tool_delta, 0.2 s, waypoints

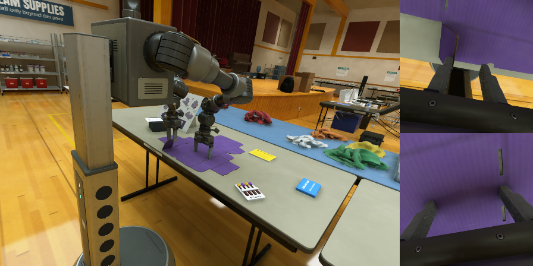R 68 504 1075, 0 100 0, 71 0 -71, 100. L -114 435 1080, 4 100 -4, 70 -6 -71, 43. Base. Camera 1319, 4 33 94, 99 -11 0

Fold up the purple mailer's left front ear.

R500500509500500500500 L502521531499500500501
